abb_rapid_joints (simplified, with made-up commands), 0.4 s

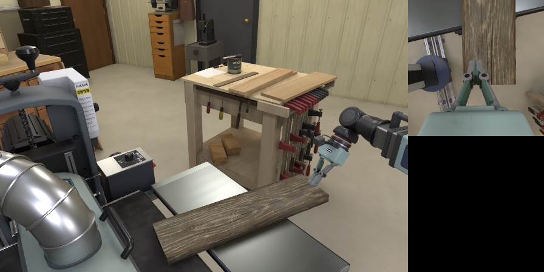R joints 19 88 14 24 34 -93 82, 544 -34 915, 11 56 -82, 98 -18 0, 0. Torso joints 633. Base. Camera 133 688 1497, 72 -51 -47, -59 -81 -2
MoveAbsJ [19.0,87.7,13.9,24.2,34.4,-92.8,81.6], v10, fine, tool0;
g_MoveTo 0.0;
Set_torso [632.6];
Set_base [0.0,0.0,0.0];

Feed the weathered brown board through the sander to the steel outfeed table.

MoveAbsJ [22.3,95.2,10.9,21.0,35.2,-92.5,95.3], v200, fine, tool0;
g_MoveTo 62.6;
Set_base [0.0,-0.1,0.0];
